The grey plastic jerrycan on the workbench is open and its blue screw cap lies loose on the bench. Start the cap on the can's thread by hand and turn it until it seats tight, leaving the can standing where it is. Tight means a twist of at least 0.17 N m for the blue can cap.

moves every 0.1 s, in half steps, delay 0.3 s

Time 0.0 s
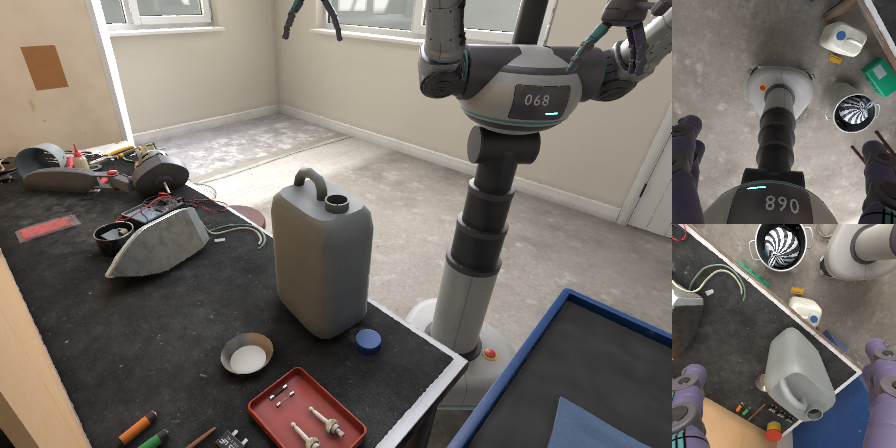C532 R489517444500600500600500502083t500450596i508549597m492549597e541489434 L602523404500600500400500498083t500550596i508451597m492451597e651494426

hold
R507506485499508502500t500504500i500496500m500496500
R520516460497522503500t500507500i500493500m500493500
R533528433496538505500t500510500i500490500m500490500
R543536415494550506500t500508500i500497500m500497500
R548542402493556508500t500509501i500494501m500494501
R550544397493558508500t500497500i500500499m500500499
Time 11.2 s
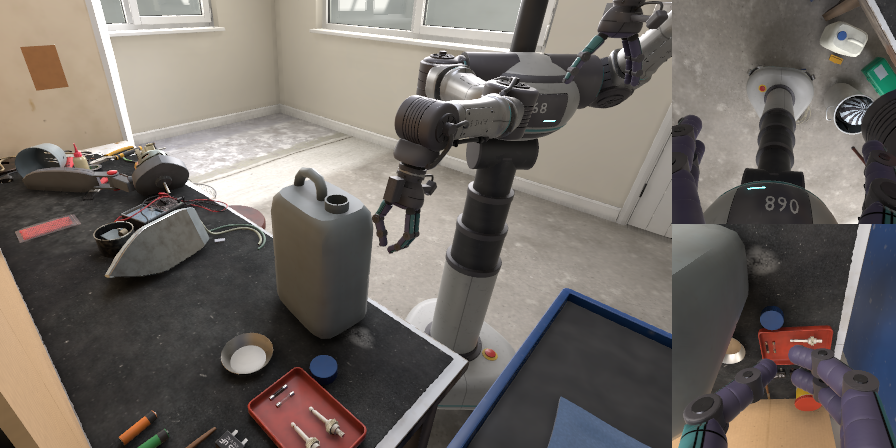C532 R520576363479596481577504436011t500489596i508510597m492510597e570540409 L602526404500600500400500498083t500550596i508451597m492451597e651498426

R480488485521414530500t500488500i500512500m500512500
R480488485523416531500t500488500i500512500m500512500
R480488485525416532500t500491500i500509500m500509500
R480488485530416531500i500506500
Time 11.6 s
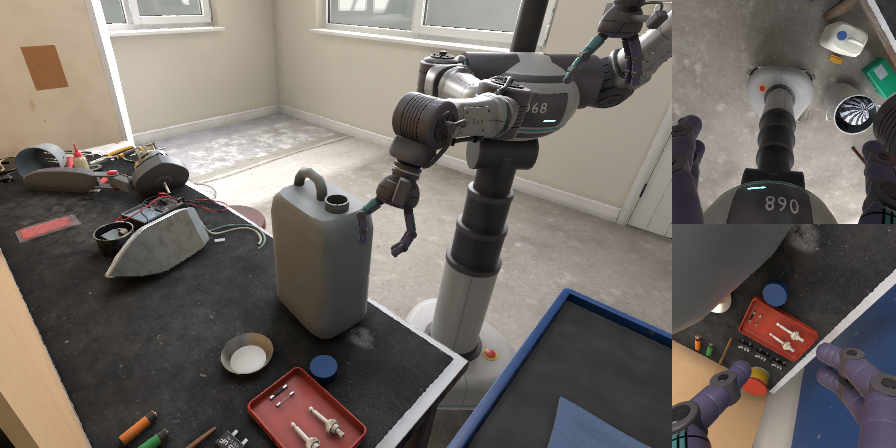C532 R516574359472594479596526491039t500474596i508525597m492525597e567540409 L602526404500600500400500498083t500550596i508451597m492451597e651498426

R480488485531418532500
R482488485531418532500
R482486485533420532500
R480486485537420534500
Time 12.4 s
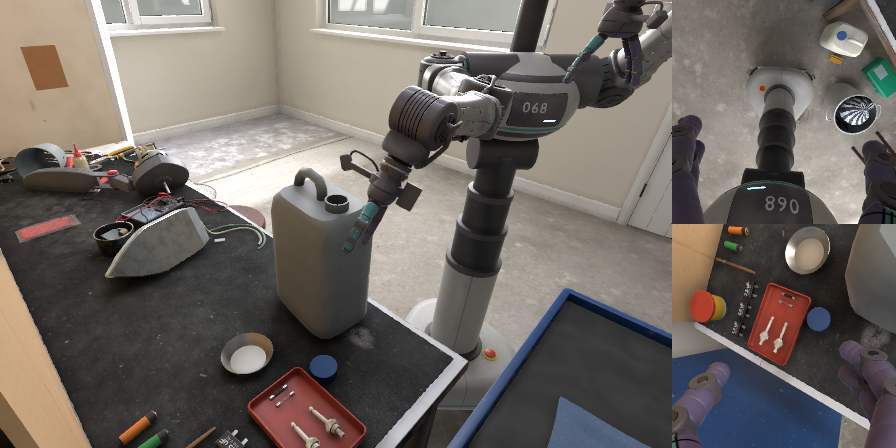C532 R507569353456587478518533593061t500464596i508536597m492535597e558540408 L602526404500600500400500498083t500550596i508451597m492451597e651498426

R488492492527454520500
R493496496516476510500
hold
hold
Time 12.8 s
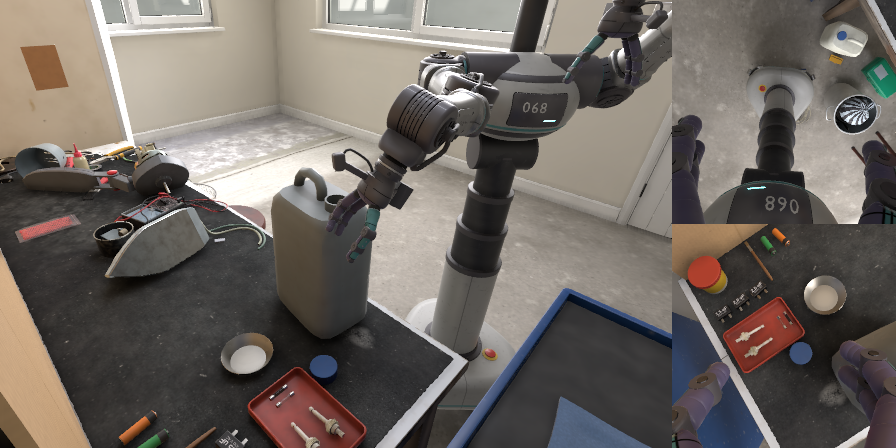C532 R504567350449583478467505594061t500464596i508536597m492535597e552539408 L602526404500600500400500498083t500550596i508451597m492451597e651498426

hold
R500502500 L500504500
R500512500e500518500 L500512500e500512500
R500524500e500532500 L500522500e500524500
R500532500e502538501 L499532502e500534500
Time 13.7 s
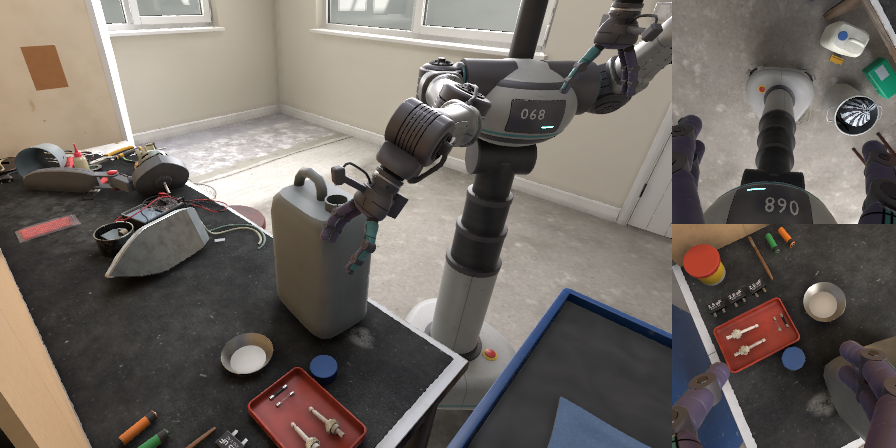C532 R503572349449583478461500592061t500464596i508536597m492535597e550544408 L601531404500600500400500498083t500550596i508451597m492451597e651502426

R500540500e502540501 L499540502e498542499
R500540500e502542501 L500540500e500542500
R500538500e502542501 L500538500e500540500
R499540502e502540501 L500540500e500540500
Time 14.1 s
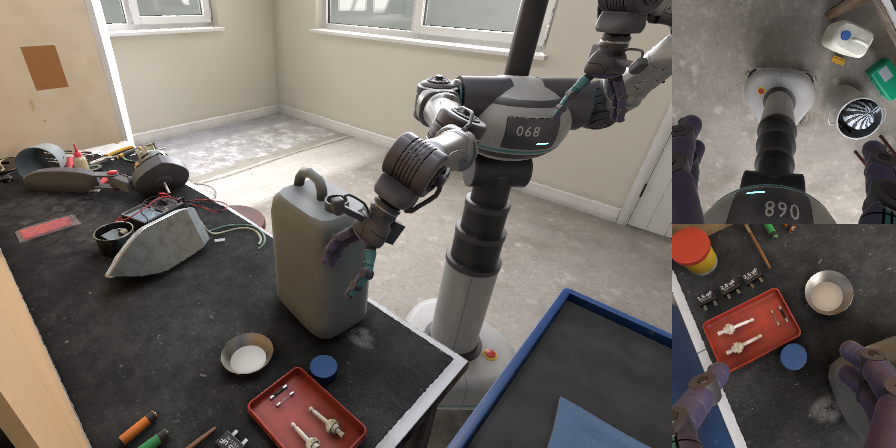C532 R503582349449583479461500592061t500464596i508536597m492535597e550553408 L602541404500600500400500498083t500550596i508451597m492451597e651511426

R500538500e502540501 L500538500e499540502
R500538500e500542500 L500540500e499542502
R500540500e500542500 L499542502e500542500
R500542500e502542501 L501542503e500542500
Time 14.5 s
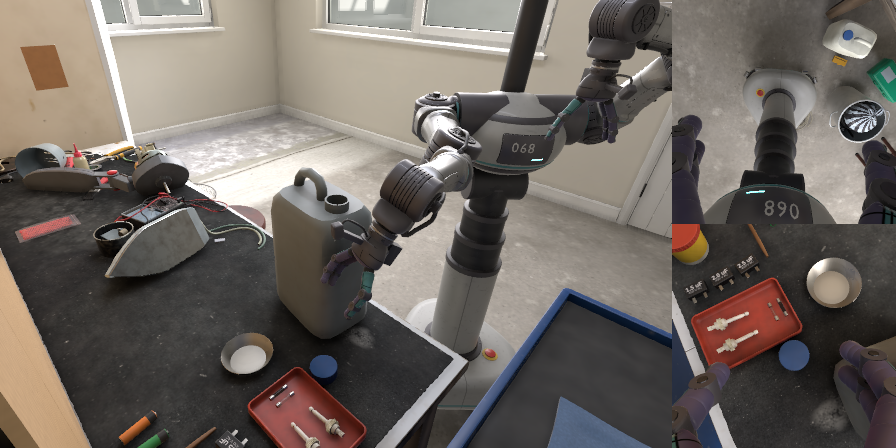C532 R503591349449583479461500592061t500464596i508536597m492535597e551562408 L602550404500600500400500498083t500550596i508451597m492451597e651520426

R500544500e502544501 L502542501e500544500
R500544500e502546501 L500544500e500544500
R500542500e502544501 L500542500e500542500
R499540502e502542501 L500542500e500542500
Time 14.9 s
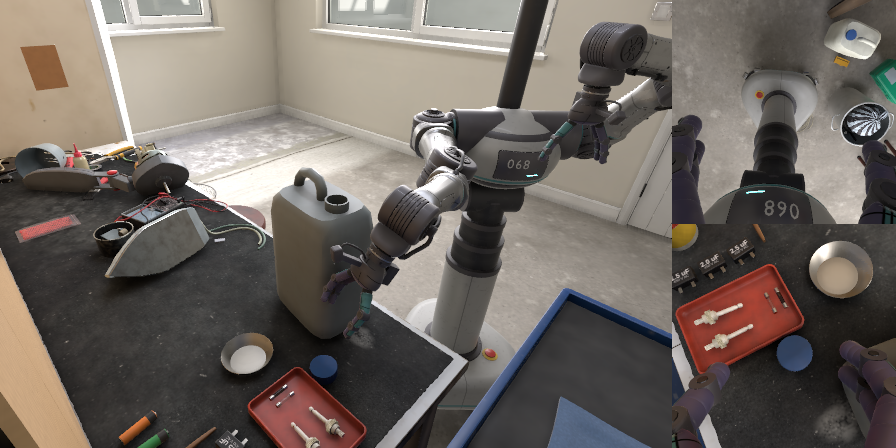C532 R503599349449583478461500592061t500464596i508536597m492535597e550571408 L602559404500600500400500498083t500550596i508451597m492451597e651529426

R500540500e502542501 L500540500e500542500
R500538500e500540500 L499538502e500542500
R500532500e500536500 L499532502e497540501
R500522500e500528500 L500522500e497530503
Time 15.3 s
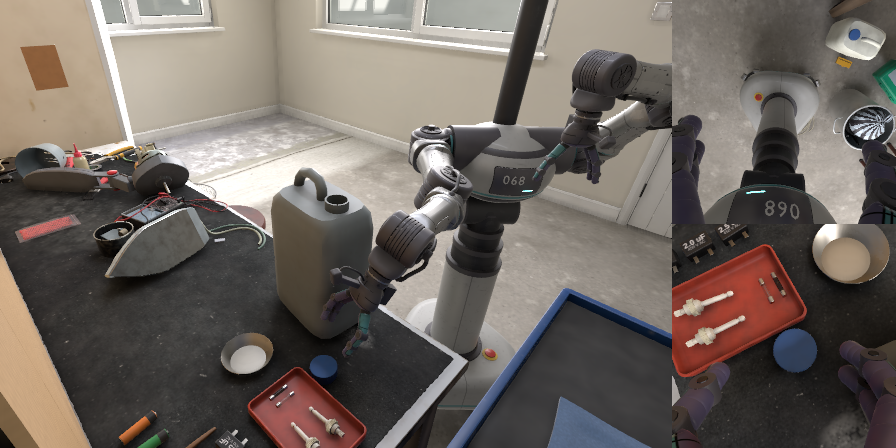C532 R503609349449583479461500592061t500464596i508536597m492535597e550580408 L602569404500600500400500498083t500550596i508451597m492451597e651538426

Le497514503
hold
hold
hold
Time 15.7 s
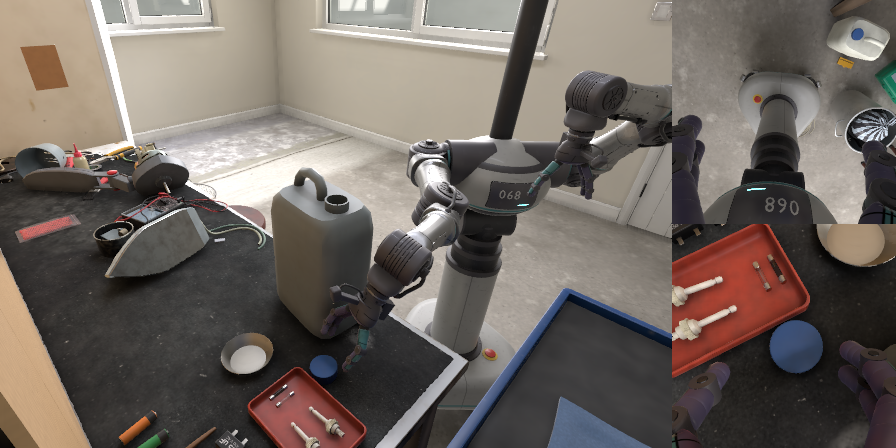C532 R503616349449583478461500592061t500464596i508536597m492535597e550588408 L602576404500600500400500498083t500550596i508451597m492451597e651547426

hold
R490522503t500502500i500498500m500498500
R479540506t500505500i500497500m500497500
R480544504t500502500i500499500m500499500
R485540501t500502500i500499500m500499500
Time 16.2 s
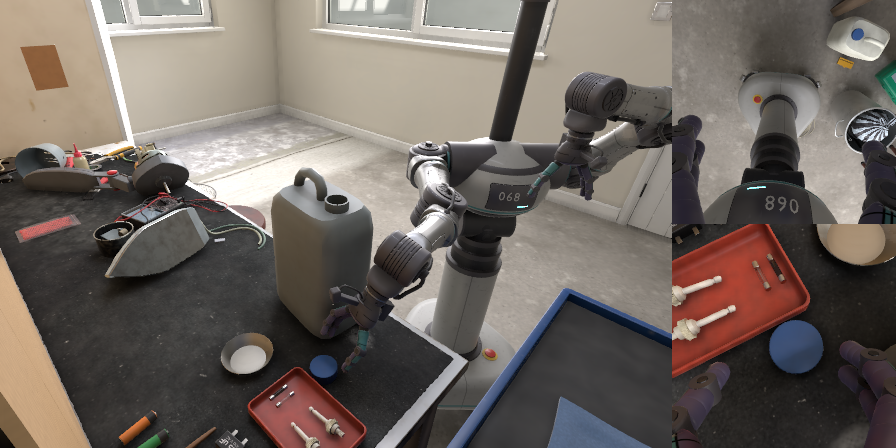C532 R503616349449583479461500592061t500464596i508536597m492535597e550588408 L602576404500600500400500498083t500550596i508451597m492451597e650547426

R491534501t500506500i500495500m500495500
R494526500t500499500i500499500m500499500
R496514499m500501500
Ri500502500m500502500
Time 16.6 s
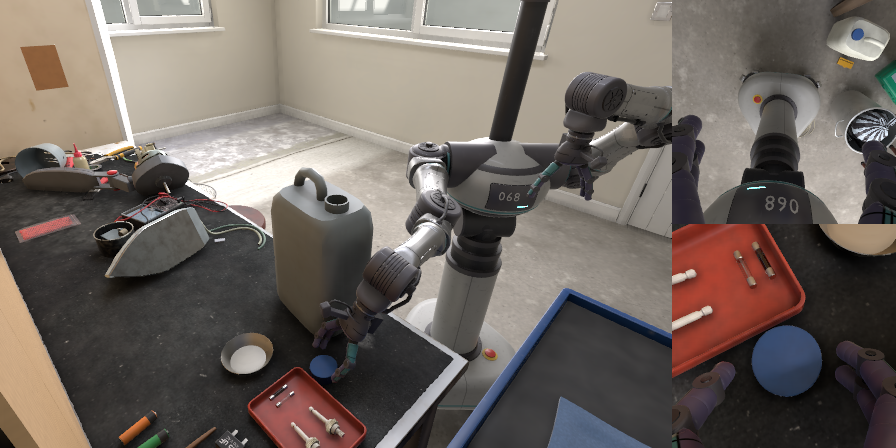C532 R499625350449583479461500592056t500467596i508534597m492534597e547592408 L602576404500600500400500498083t500550596i508451597m492451597e650547426

hold
Rt500501500i500499500m500499500
Rt500505500i500496500m500495500
Rt500506500
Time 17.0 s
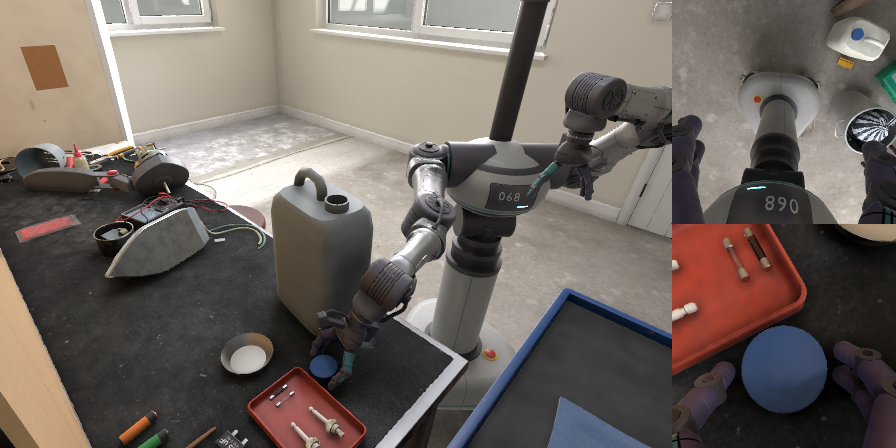C532 R498628350449583479461500592056t500466596i508533597m492532597e546594408 L602576404500600500400500498083t500550596i508451597m492451597e650547426

Ri500496500
Ri500495500m500495500
Rm500495500
Rt500501500i500495500m500495500
Rt500503500i500495500m500495500
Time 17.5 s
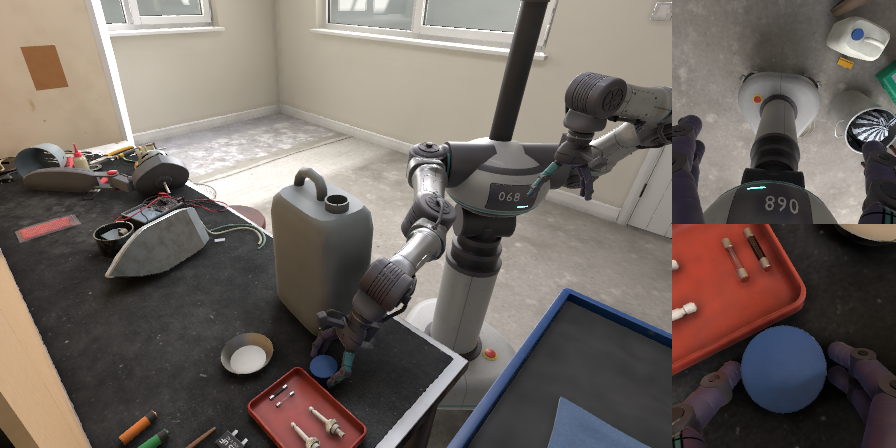C532 R498628350449583479461500592046t500471596i508529597m492529597e546594408 L602576404500600500400500498083t500550596i508451597m492451597e650547426

Rt500504500i500495500m500495500
Rt500500499i500500499m500495500
Ri500499500m500499500
Rt500506499i500495499m500496499
Rt500513499i500491499m500493499
Rt500516498i500489498m500490498
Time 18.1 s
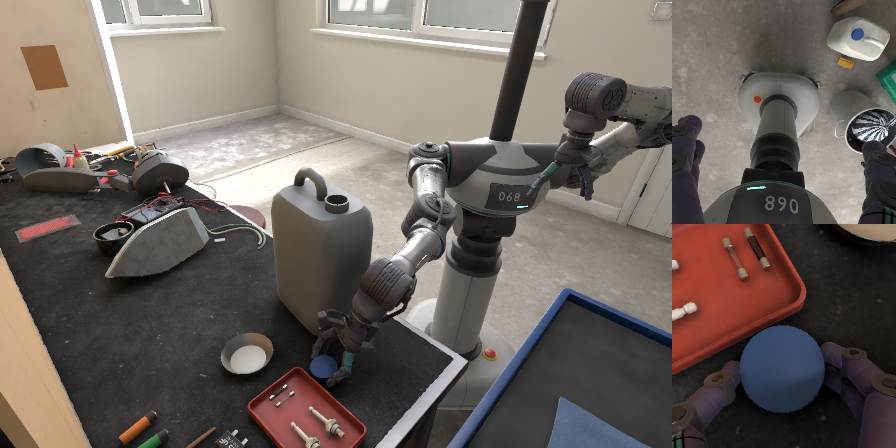C532 R498628350449583479461500592042t500472596i508525597m492525597e546594408 L602576404500600500400500498083t500550596i508451597m492451597e650547426

Rm500490498
Rt500510499i500490499m500492499
hold
Rt500510498i500490498
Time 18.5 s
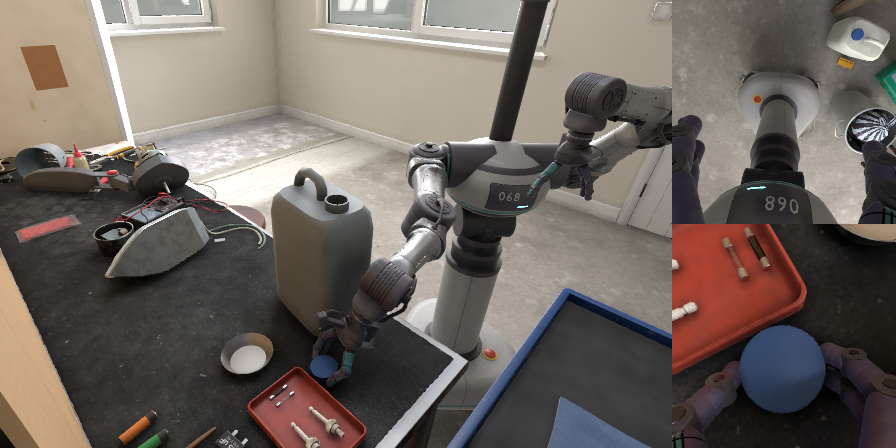C532 R499628350449583479461500592039t500474596i508524597m492524597e546594408 L602576404500600500400500498083t500550596i508451597m492451597e650547426

Ri500491498
hold
hold
hold
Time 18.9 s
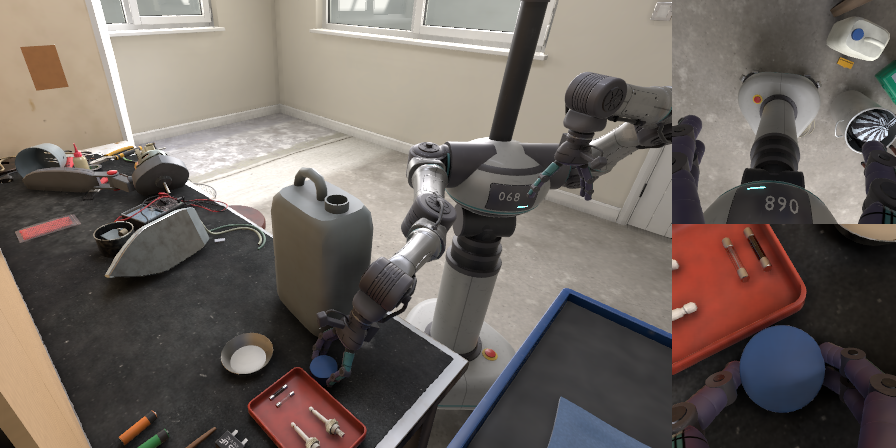C532 R498628350449583479461500592039t500473596i508524597m492524597e546594408 L602576404500600500400500498083t500550596i508451597m492451597e650547426

R500502500
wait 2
R500498500t500513498i500489498m500490499 L500498500
R500488500t500515497i500488497m500489498e503490499 L500488500e500488500
R500474500t500513498i500489498m500491499e503474499 L499472502e501472498
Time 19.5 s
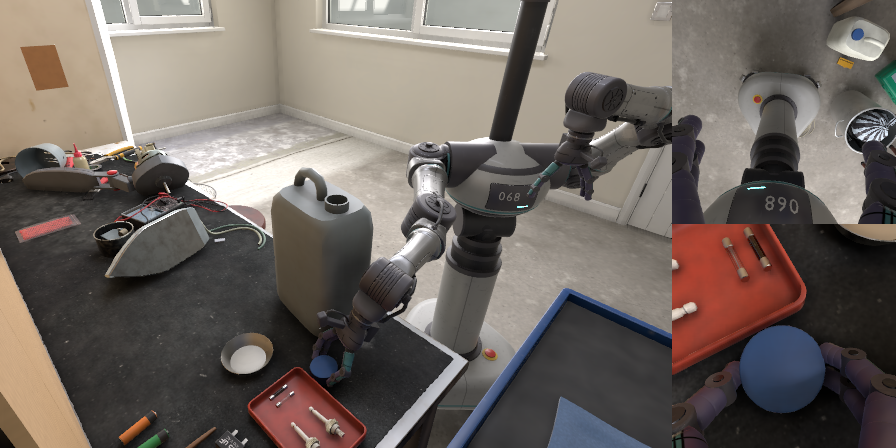C532 R498628350449583479461500592039t500473596i508524597m492524597e546594408 L602576404500600500400500498083t500550596i508451597m492451597e650547426

R500460500t500510499i500491499m500493499e502460501 L501460503e501460498
R500450500e503454499 L502452501e499456502
R500446500e503454499 L500448500e497456503
R500452500t500511498i500491498e502458501 L500452500e497458501
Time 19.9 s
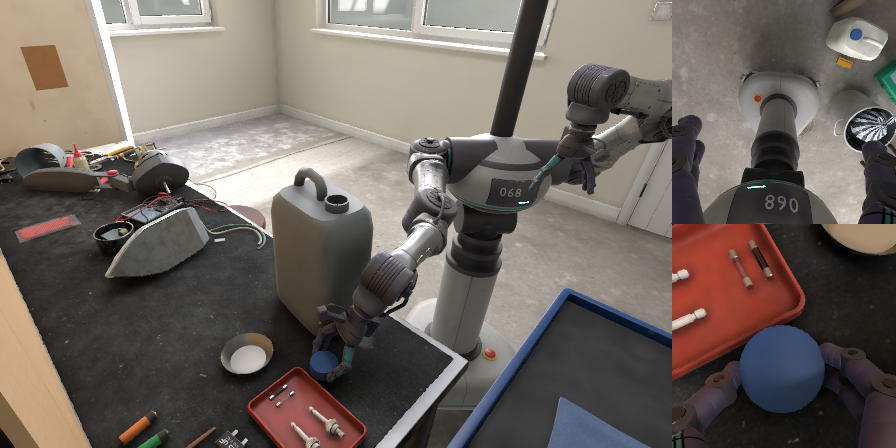C532 R498624350449583479461500592039t500473596i508523597m492523597e546591408 L601572404500600500400500498083t500550596i508451597m492451597e650544426

R500458500e500460500 L500458500e500460500
R500460500e502460501 L500460500e500460500
R500462500e502462501 L500462500e501460498
R500460500e502460501 L499460502e500458500
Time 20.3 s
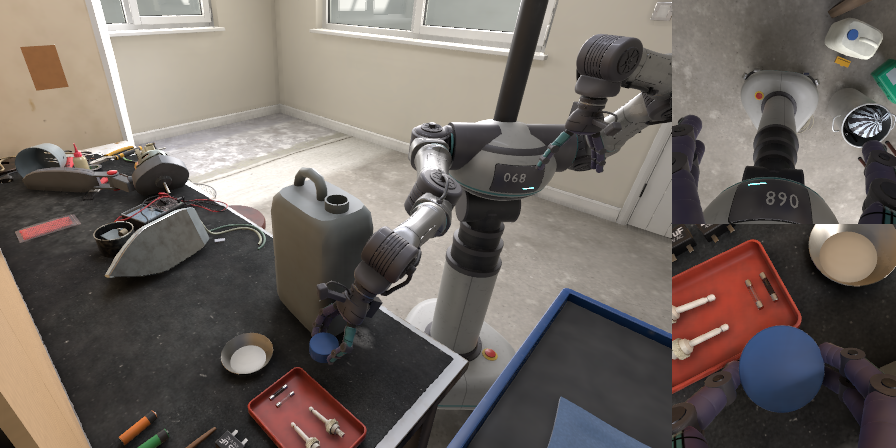C532 R499614350449583478461500592039t500473596i508523597m492523597e546582408 L602561404500600500400500498083t500550596i508451597m492451597e650535427

R500460500e500460500 L499460502e500458500
R500456500e502460501 L500458500e500458500
R500458500e502460501 L500458500e501460498
R500460500e502460501 L500458500e501460498
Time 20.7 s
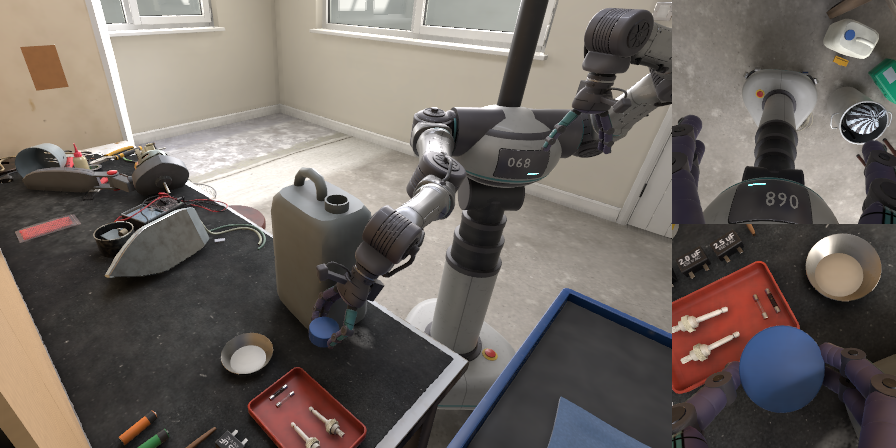C532 R498605350449583478461500592039t500473596i508524597m492523597e546573408 L602553404500600500400500498083t500550596i508451597m492451597e650526427

R500466500e502462501 L500466500e503460499
R500478500e502472501 L500478500e505468497
R500490500
hold
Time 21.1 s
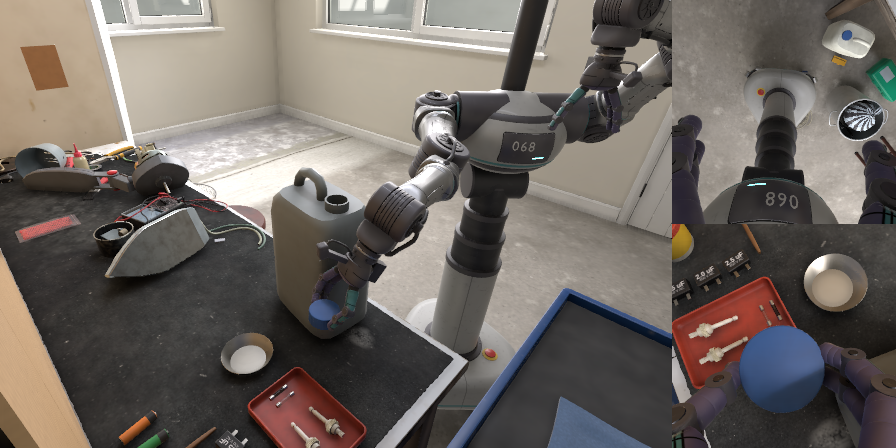C532 R499596350449583478461500592039t500473596i508524597m492523597e546564408 L602544404500600500400500498083t500550596i508451597m492451597e650517427

hold
hold
hold
R511476506500504500500
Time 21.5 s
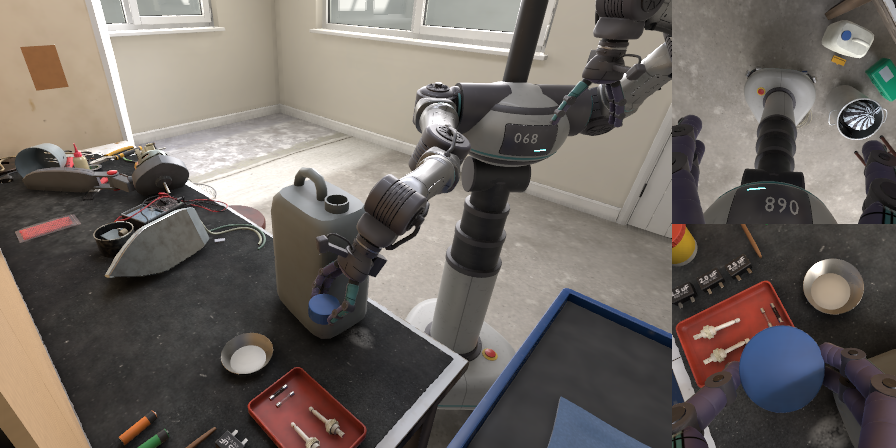C532 R498595350449583479461500592039t500473596i508524597m492523597e546560408 L602542404500600500400500498083t500550596i508451597m492451597e651513426

R524450510500508500500
R533430513499510502500
R537420515500512500500
R537414517500516500500
R533414522500518500500
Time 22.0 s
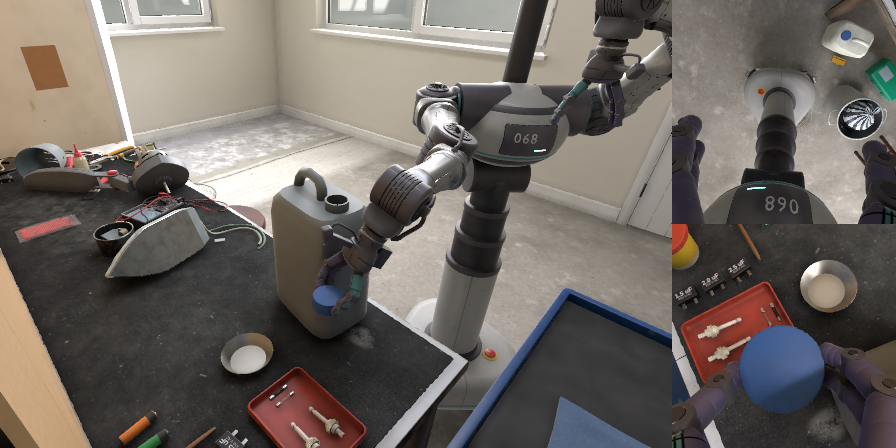C532 R501590351448583480464500593039t500473596i508524597m492523597e550559408 L601542404500600500400500498083t500550596i508451597m492451597e650513426

R526414528500522500500
R519416532500526500500
R510426533500526500500
R505442529500522500500
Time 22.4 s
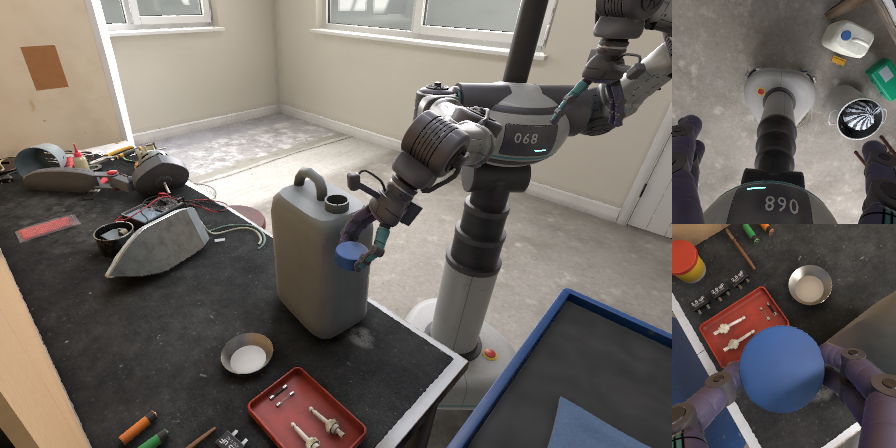C532 R508572354446583486474500597039t500473596i508524597m492523597e557551408 L601542404500600500400500498083t500550596i508451597m492451597e650513426

R502466518500514500500
hold
hold
hold
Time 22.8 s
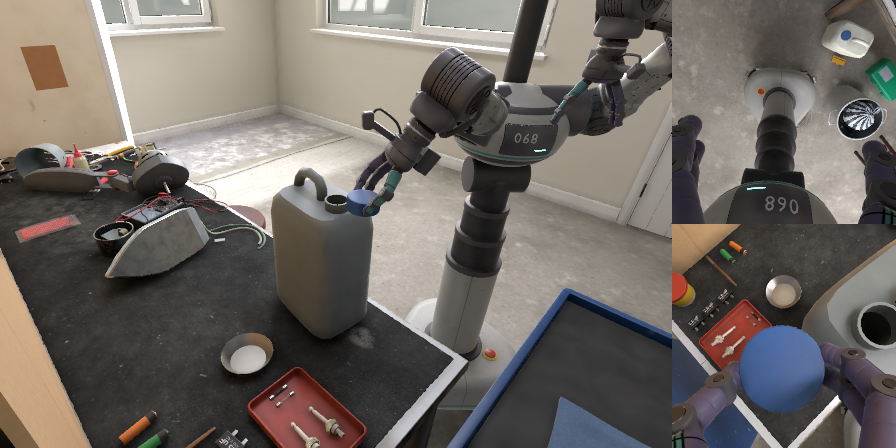C532 R511556361444583495492500600039t500473596i508524597m492523597e558542409 L602542404500600500400500498083t500550596i508451597m492451597e650513426

R489504520
R478508539
R474510552
R469514559
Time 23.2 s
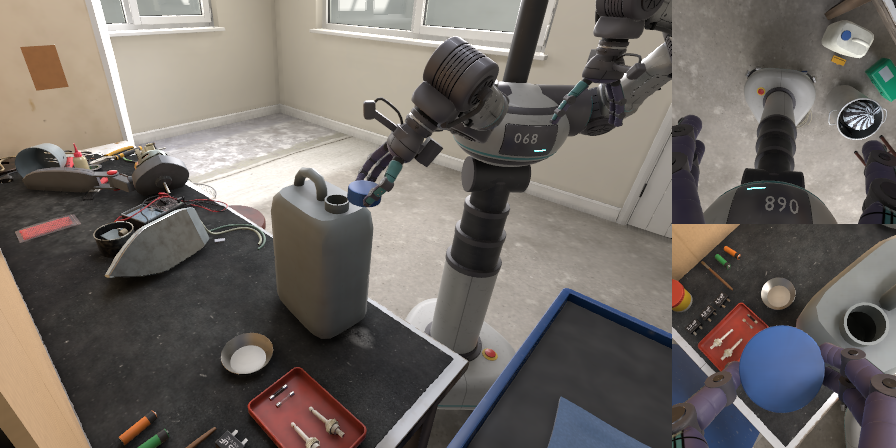C532 R511555362444583497494500600039t500473596i508524597m492523597e557542409 L602542404500600500400500498083t500550596i508451597m492451597e650513426

R470516557501500503500
R475520549
R485524531
R496528513
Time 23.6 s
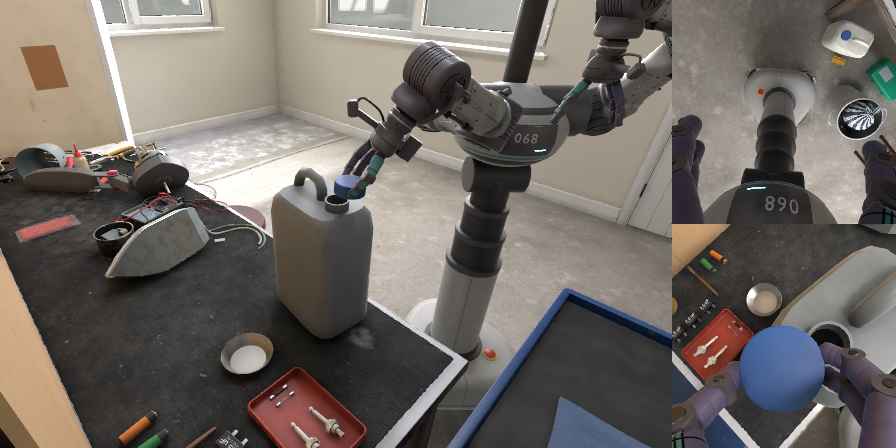C532 R507557370444583496494500600039t500473596i508524597m492523597e565546409 L602542404500600500400500498083t500550596i508451597m492451597e650513426

R499524504e504522499
R499518502
R499514502
R500514500
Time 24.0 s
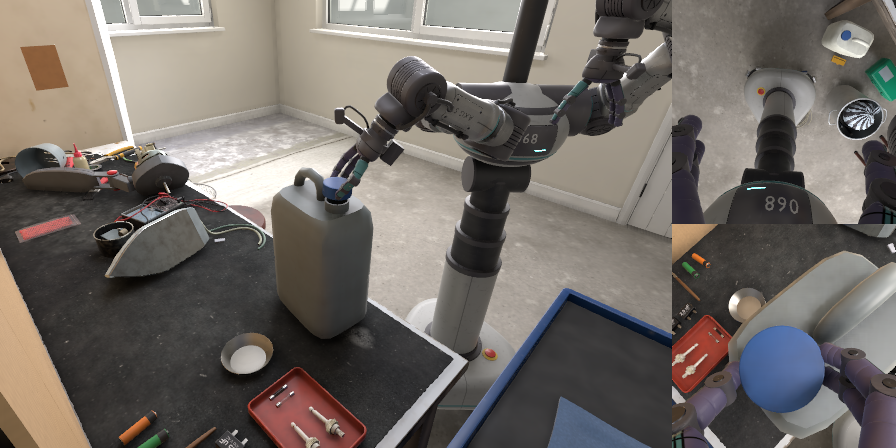C532 R502563379443582497494500600039t500473596i508524597m492523597e569550409 L602542404500600500400500498083t500550596i508451597m492451597e650513426

R501516498
R500516500
R500510500
R500508500t500512498i500490498m500491498 L500500500
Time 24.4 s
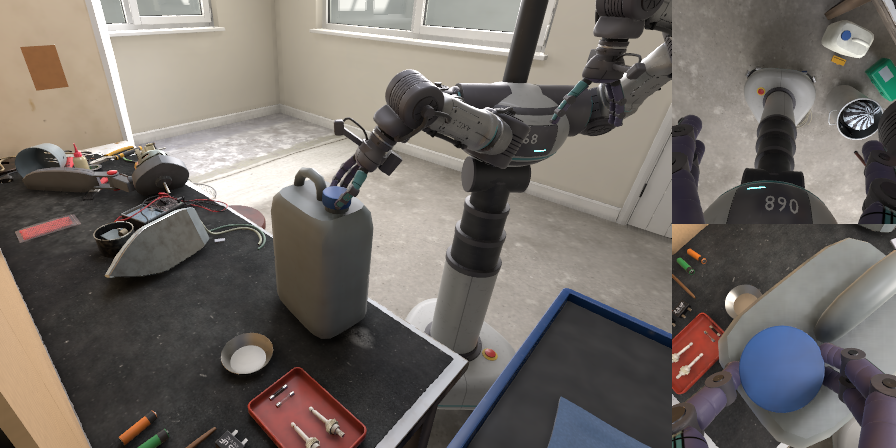C532 R502566379444582497494500600039t500473596i508524597m492523597e569553409 L602542404500600500400500498083t500550596i508451597m492451597e650513426

Rt500513498i500489498m500490498
Rt500515497i500488498
R500506500501502498500t500518496i500486497m500488498
R498506499500516494500t500527491i500479494m500481495
R499508497500534487500t500529490i500477493m500479494
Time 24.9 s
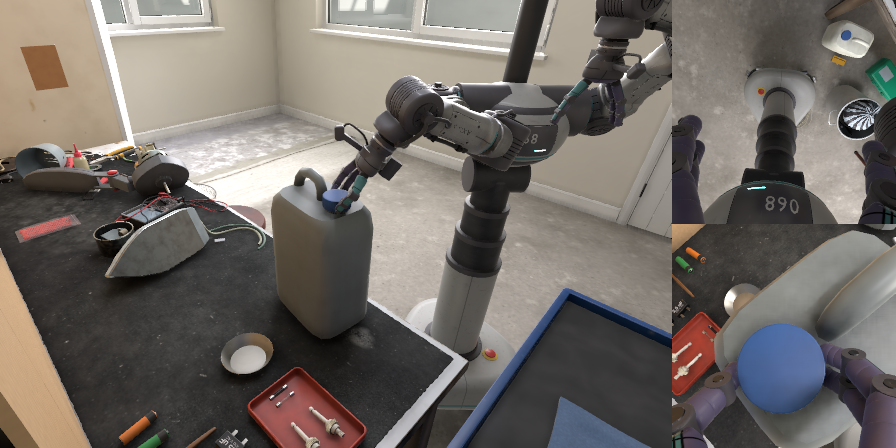C532 R502568379443582497494500600039t500473596i508523596m492523596e569554409 L602542404500600500400500498083t500550596i508451597m492451597e651513426

R497508497498554480500t500529489m500478493
R496508499496572475500
R494508498490584473500i500477493
R494508498486592474500
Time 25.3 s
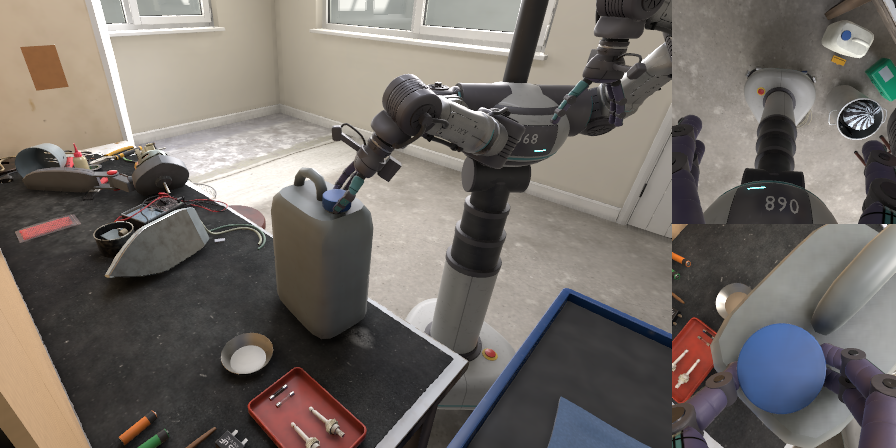C532 R502568379448585505511500599038t500474596i508523596m492523596e566553409 L602542404500600500400500498083t500550596i508451597m492451597e651513426

R494508500481600475500
R495508503476604477500
R495508503472606484500e460474512
R495508503472606488500e488478511
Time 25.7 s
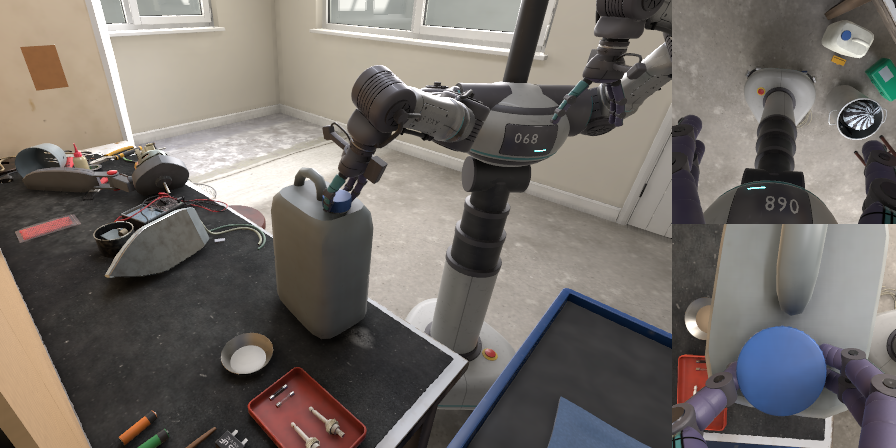C532 R502568379474594522567501574037t500474595i508523596m492522596e550546408 L602542404500600500400500498083t500550596i508451597m492451597e651513426

R497508503472604495500e510484501
R497508503477600499500e523490499
R499506502483588501500e522494497
R499506502489570502500
